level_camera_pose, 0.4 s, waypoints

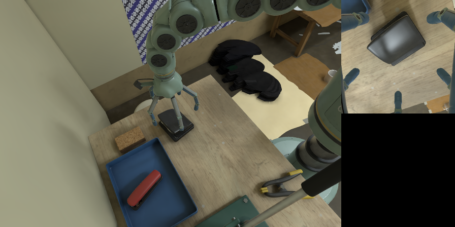R -74 652 421, 0 100 0, 79 0 61, 150, tips 0 -81 192, 77 -25 192, 48 65 192, -48 65 192, -77 -25 191. Camera 774, -11 84 53, 99 13 0
R482663355500600500579500561150t500500500i500500500m500500500r500500500l500500500

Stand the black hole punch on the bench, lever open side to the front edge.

R481690356500600500578500563150t500501500
